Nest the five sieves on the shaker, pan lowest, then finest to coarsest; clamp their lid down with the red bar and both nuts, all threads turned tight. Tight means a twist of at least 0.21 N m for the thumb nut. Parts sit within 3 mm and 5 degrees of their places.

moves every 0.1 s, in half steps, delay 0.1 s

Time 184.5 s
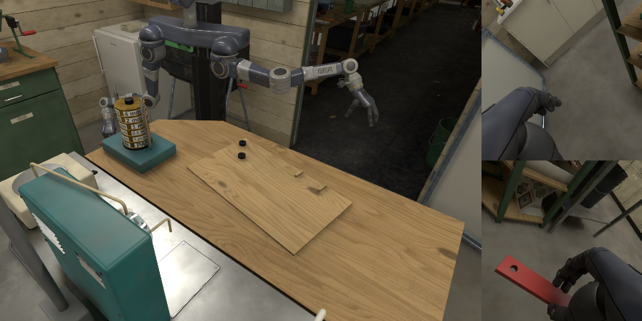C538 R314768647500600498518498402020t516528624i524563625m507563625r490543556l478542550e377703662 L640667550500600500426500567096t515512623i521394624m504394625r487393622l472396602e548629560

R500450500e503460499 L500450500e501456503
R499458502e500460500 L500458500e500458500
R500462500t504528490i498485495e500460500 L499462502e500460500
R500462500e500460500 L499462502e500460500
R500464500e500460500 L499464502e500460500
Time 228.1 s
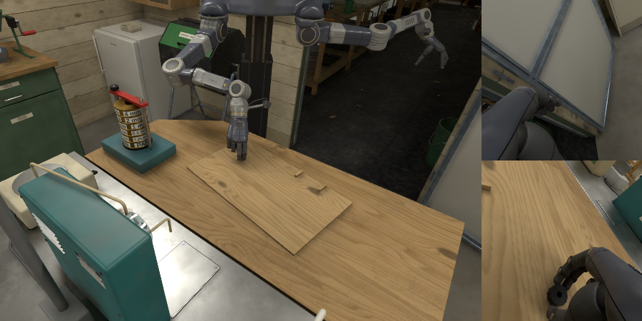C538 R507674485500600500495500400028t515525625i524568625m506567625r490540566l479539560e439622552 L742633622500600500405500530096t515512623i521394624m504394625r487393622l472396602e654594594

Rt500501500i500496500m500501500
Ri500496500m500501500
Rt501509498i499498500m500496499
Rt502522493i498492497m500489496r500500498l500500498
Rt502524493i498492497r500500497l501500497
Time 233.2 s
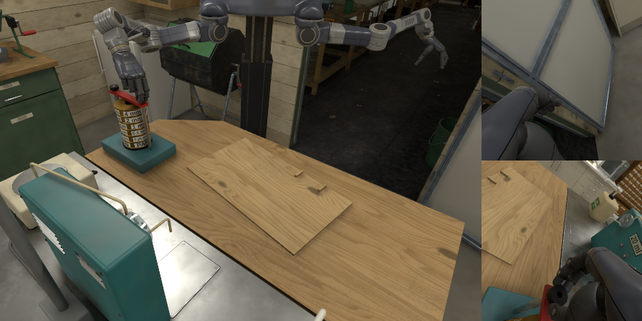C538 R422615483500600500560500420024t515527625i524566625m504566626r490543556l478542551e412595571 L742633622500600500405500530096t515512623i521394624m504394625r487393622l472396602e654594594

Rt500497500i500504500m500504500
Rt500492500i500508500m500508500r500499502l500499501
Rt500490500i500509500m501509500r500496504l501497503
Ri500506500m501506500r500499505l500498505
Rt501496500m502503500r500499503
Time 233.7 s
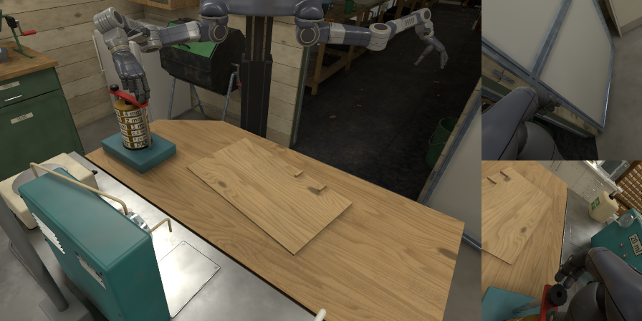C538 R422614483500600500560500420043t514518624i524576625m505576626r490541559l479539554e412595571 L742633622500600500405500530096t515512623i521394624m504394625r487393622l472396602e654594594

Rr500500506l500500502
R511500498l500501503
R534500489r500499505
R545500482r500500502
R537502479t500501500l500500501
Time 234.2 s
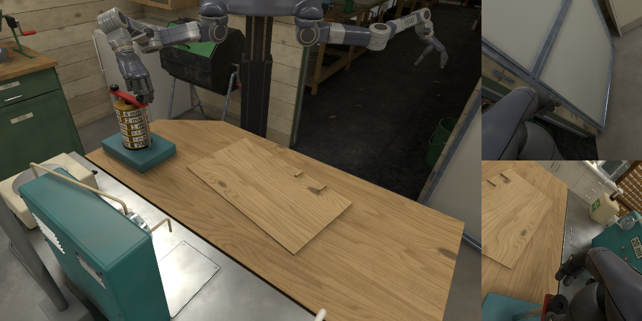C538 R428614480500600500560500420050t516512625i524576625m506576626r490540566l478540558e413595569 L741633622500600500405500530096t515512623i521394624m504394625r487393622l472396602e654594594

R523502472
R508502467t498508500
R494502468t495509499l501500501
R478502473t492509499
R466504483t490506499
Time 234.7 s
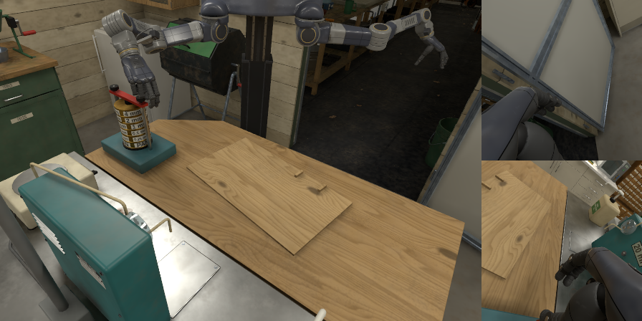C538 R430614473500600500560500420041t519521624i524576625m506576626r490540566l479540559e418592562 L742633622500600500405500530096t515512623i521394624m504394625r487393622l472396602e654594594

R462504499l500499501e502488501
R467502516t496498500e490492509
R477500528t499496500
R490500533t501495501
R505500534t503493501
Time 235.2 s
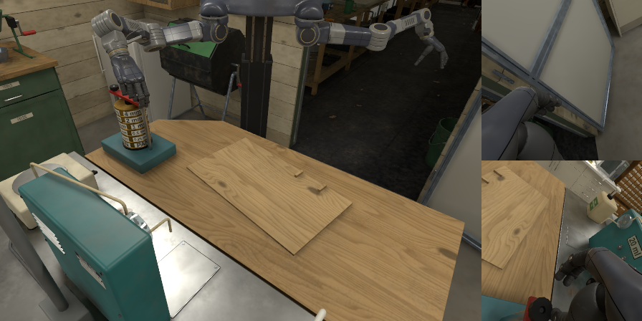C538 R423614476500600500560500420039t509523623i524576625m506576626r490540566l478539560e416592565 L742633622500600500405500530096t515512623i521394624m504394625r487393622l472396602e654594594

R517502529t506493501
R531502520t509495501
R537500505t510499501
R536500489t509503500
R528500476t506507500
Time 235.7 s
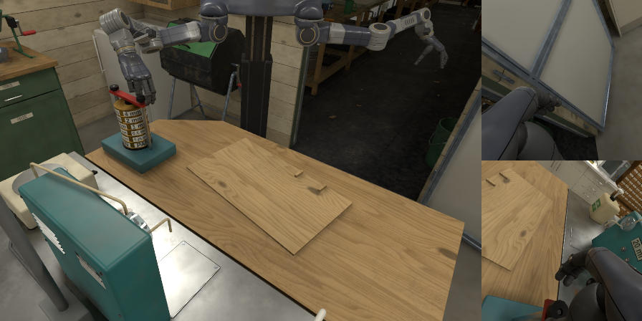C538 R429615479500600500560500420052t518509625i524576625m506576626r490540566l478539560e414595568 L741633622500600500405500530096t515512623i521394624m504394625r487393622l472396602e654594594

R514502467t503509500
R497502467t499510499
R482502472t496509499
R469502485t494505499
R462502499t492501500
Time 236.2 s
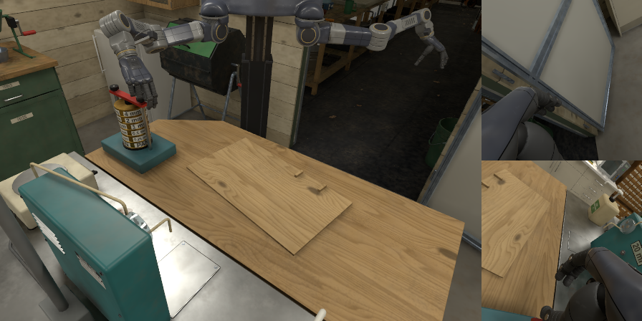C538 R428614472500600500560500420038t521523623i524576625m506576626r490540566l478539560e419592562 L742633622500600500405500530096t515512623i521394624m504394625r487393622l472396602e654594594

R467504514t492497501e492496512
R475504527t492493501e479500522
R485504535t495489502
R501504539t499486502
R516504531t504486502
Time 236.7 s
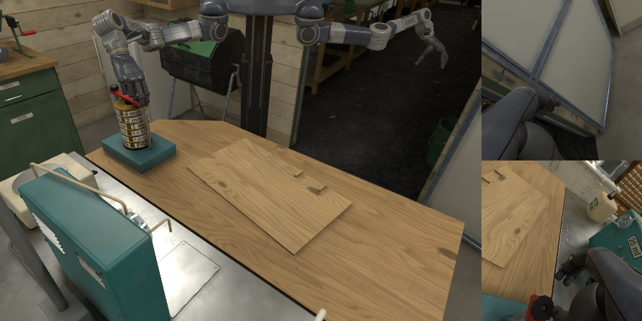C538 R423615478499600500560500420040t506521623i524576625m506576626r490540566l478539560e414593567 L741633622500600500405500530096t515512623i521394624m504394625r487393622l472396602e654593593

R531502520t508490501
R537500505t509495501
R536500489t509500501
R527500478t507505500
R513502471t505510500
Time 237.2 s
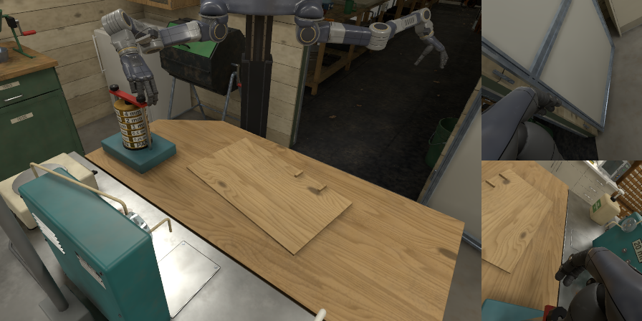C538 R430615478500600500560500420056t518505625i524576625m506576626r490540566l478539560e414594567 L741633622500600500405500530096t515512623i521394624m504394625r487393622l472396602e654593593

R499502468t501513500
R483502471t496514500
R471502481t494512499
R462504495t489508499
R464504511t490501500
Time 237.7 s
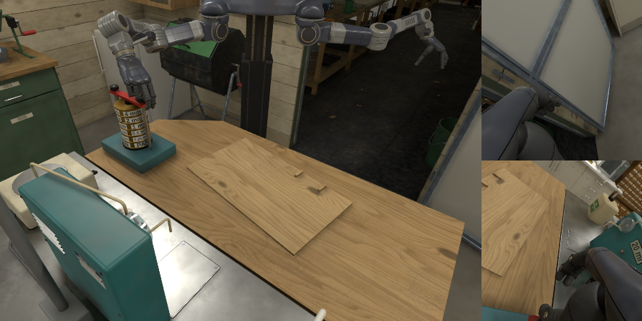C538 R427614472500600500560500420035t524526623i524576625m506576626r490540566l478539560e419592562 L742633622500600500405500530096t515512623i521394624m504394625r487393622l472396602e654593594

R472504526t488495500
R485504535t489490501e476510532
R498504540t493484502e473512533
R513504534t499482503e478512526
R528504523t504482503
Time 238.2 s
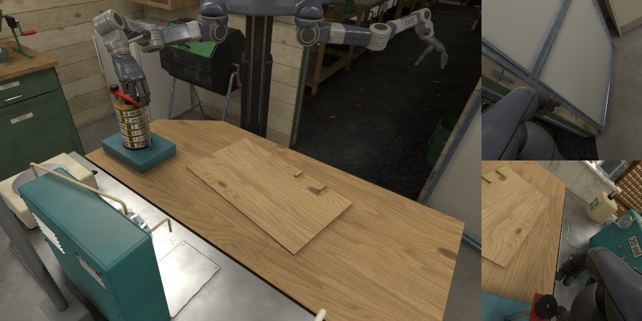C538 R423615479499600500560500420041t502520622i524576625m506576626r490540566l478539560e413593568 L741633622500600500405500530096t515512623i521394624m504394625r487393622l472396602e654594593

R536502507t508489502
R536502489t511496501
R529502479t513502501
R517502470t512510501
R501502467t506516501
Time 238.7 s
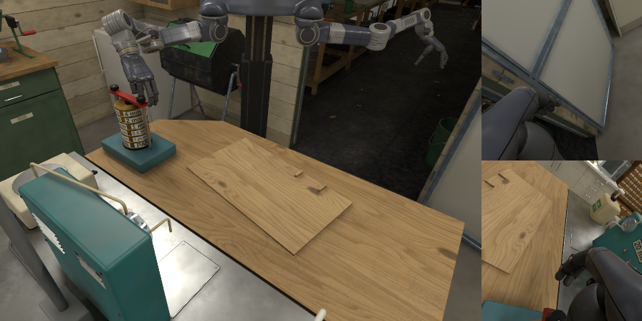C538 R430615476500600501560501420061t523501624i524576625m506576626r490540566l478539560e415594566 L742633622500600500405500530096t515512623i521394624m504394625r487393622l472396602e654594594

R486502469t499519500
R474504478t493521500
R463506491t488516499
R461506509t486507500
R472504526t489499500
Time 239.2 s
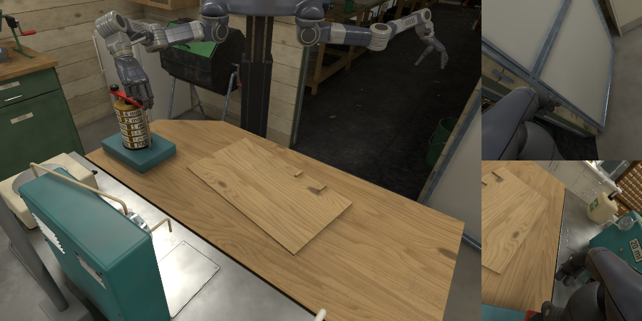C538 R425615473500600500560500420031t521530622i524576625m506576626r490540566l478539560e418592562 L742633622500600500405500530096t515512623i521394624m504394625r487393622l472396602e654594594

R485504535t490492501
R501502539t493486502
R503504539t499481503e475510534
R493504538t503477504
R489508530t507477504
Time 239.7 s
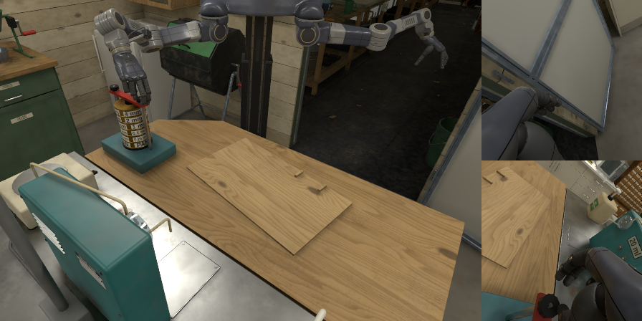C538 R422615482499600500560500420043t508519624i524576625m506576626r490540566l478539560e412594570 L742633622500600500405500530096t515512623i521394624m504394625r487393622l472396602e654594594

R493508513t510483502
Rt506499501
Rt504506500
R501500503t501508500
hold
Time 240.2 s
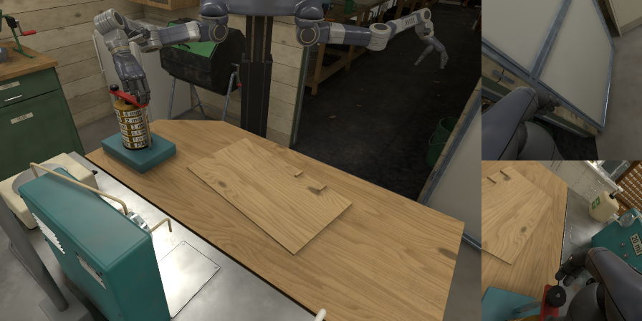C538 R422615482500600500560500420046t515515625i524576625m506576626r490540566l478539560e411595571 L742633622500600500405500530096t515512623i521394624m504394625r487393622l472396602e654594594

hold
R522502497
R544504490
R543504481
R530502477
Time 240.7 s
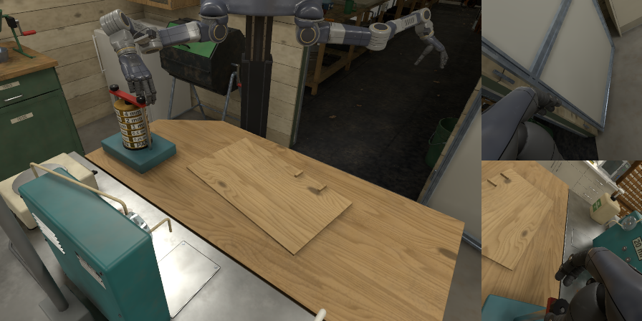C538 R429615481500600500560500420049t515513625i524576625m506576626r490540566l478539560e413595569 L742633622500600500405500530096t515512623i521394624m504394625r487393622l472396602e654594594

R515502469t500505500
R502502465t498507499
R486502467t496508499
R471502475t492507499
R460502488t489506499
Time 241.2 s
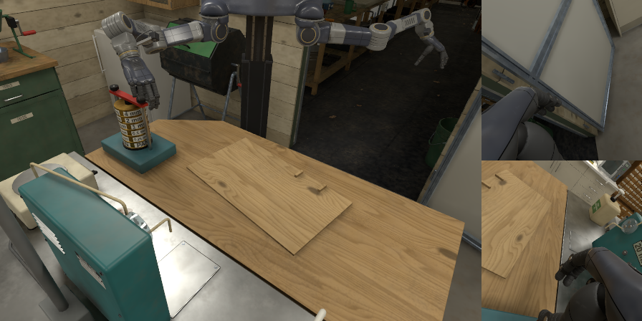C538 R430615473500600501560500420043t524519624i524576625m506576626r490540566l478539560e418593562 L742633622500600500405500530096t515512623i521394624m504394625r487393622l472396602e654594594

R454502503t488503499
R465504521t492498500
R479502535t496495500
R497502537t499495501e474510531
R509500535t502494501e475508535
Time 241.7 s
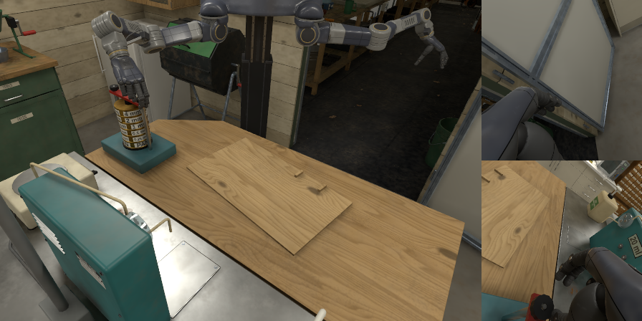C538 R422616477500600500560500420039t507522623i524576625m506576626r490540566l478539560e415593566 L741633622500600500405500530096t515512623i521394624m504394625r487393622l472396602e654594594

R503500533t506494502e480508527
R494500528t509496501
R492500516
Rt503501500
hold
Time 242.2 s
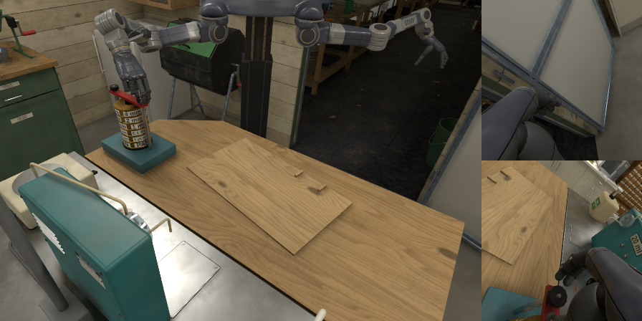C538 R422615483500600500560500420046t514516624i524576625m506576626r490540566l478539560e411595571 L742633622500600500405500530096t515512623i521394624m504394625r487393622l472396602e654594594

hold
Rt500504500i500496500m500495500
Rt500512500i500488500m500487500
Rt500512500i500488500
Rt500512500i500488500m500489500
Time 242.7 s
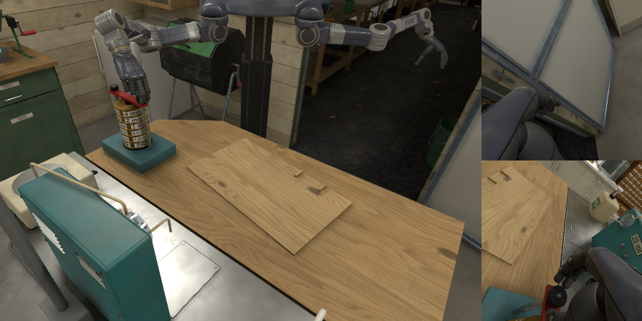C538 R422615483500600500560500420026t515526625i524567626m506566626r490540566l478539560e411595571 L742633622500600500405500530096t515512623i521394624m504394625r487393622l472396602e654594594

Rt500499500i500494500m500499500
Rt501513496i499494498m500493497r500500499l501500499
Rt503527490i498488495m499487493r500500497l501500497
hold
R499502502500502500500t503524492i498489496m499488495r500500497
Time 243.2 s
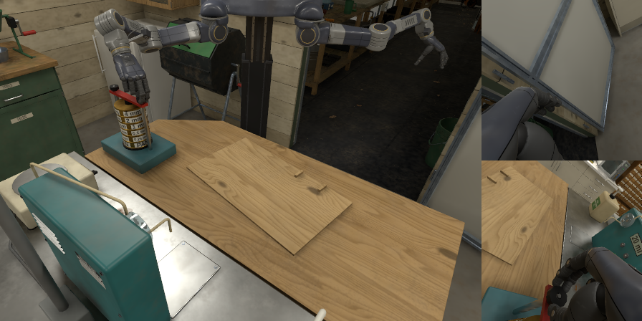C538 R422616483500600500560500420021t514528624i525564625m506564625r490540563l479539557e411595571 L742633622500600500405500530096t515512623i521394624m504394625r487393622l472396602e654594594

R499500502500516500500t504528489i497487495m500486494r500500497l501500497
R498500499500530500500t505532487i497485495m500484493
R497500501500534500500t506535485i497484494m499483492r500500497
R497500501498536499500r500500497l500500498
R497502501498536499500t508533486l500500498
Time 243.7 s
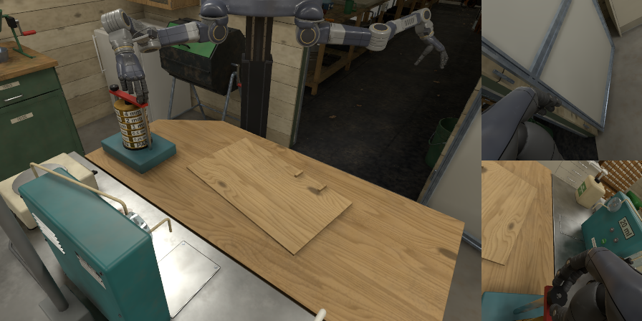C538 R422616483500600500539500408021t512529624i524564625m505564625r491540560l479539554e409597575 L742633622500600500405500530096t515512623i521394624m504394625r487393622l472396602e654594594

R496500499500536500500r500501497
R496500499500536500500t508531487i497485495m501484493l500501498e492486516
R496500499500536500500
R496500501500536500500t508530488i497486495m500485493r499501499
R496500501500538500500l500501499
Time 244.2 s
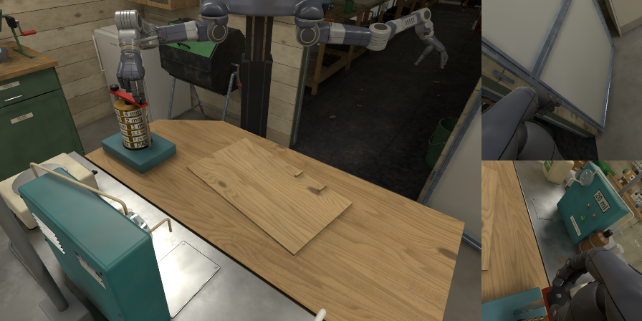C538 R422616483500600500507500400021t512528624i524563625m507565625r490541557l479540552e407594579 L742633622500600500405500530096t515512623i521394624m504394625r487393622l472396602e654594594

R496500501499538502500t509529488r499501499
R496500501499536502500t509529489i498487496m499485494r500502499
R495500502500536500500t510529489l500501500
R493500502500538500500t511530488
R493500502500538500500e504476495
